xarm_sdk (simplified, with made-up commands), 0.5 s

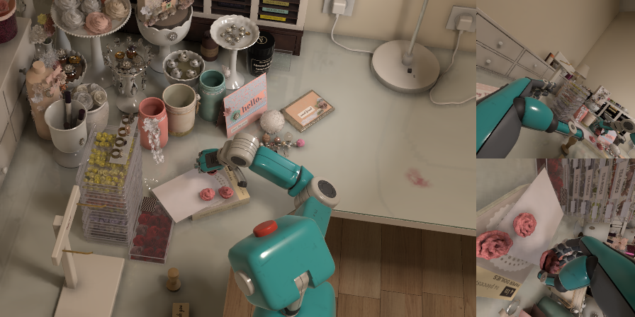R 269 -444 80, 0 -50 -87, 96 25 -15, 28, tips 10 12 82, 14 50 83, 3 51 83, -8 45 81, -18 46 72. L 321 69 180, -18 -97 16, -97 15 -17, 63, tips 10 8 81, 14 -69 82, 3 -70 83, -8 -70 80, -19 -69 68. Camera 143 682 1603, 3 -61 -79, -99 -13 6
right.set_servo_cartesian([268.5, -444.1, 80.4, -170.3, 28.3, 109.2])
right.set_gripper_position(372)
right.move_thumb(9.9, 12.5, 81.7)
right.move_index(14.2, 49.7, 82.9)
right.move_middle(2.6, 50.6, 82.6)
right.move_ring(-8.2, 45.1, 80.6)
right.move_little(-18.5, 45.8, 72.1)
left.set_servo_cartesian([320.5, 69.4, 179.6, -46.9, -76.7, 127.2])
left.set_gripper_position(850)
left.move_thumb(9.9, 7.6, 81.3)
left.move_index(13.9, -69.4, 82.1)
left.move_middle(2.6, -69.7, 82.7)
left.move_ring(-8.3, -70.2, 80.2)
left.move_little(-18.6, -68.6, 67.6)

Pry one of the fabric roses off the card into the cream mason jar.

right.set_servo_cartesian([295.2, -486.1, 118.9, -187.1, 27.8, 87.3])
right.set_gripper_position(162)
right.move_thumb(10.1, 20.4, 80.4)
right.move_index(14.1, 45.6, 82.3)
right.move_middle(2.6, 47.5, 82.0)
right.move_ring(-8.2, 44.5, 80.5)
right.move_little(-18.4, 46.0, 72.1)
left.set_servo_cartesian([320.7, 69.3, 179.4, -46.9, -76.7, 127.1])
